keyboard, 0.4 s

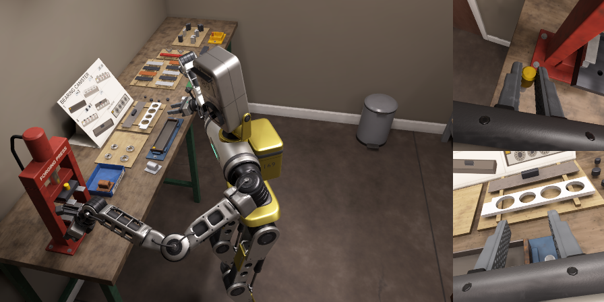R -325 1202 1657, -92 33 21, 22 0 98, 46. L -583 1107 809, -66 75 8, 13 0 99, 17. Base. Camera 1288, -2 67 74, 100 3 0

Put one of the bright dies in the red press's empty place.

R> d55 f5 w99 k1 l3 L> x17
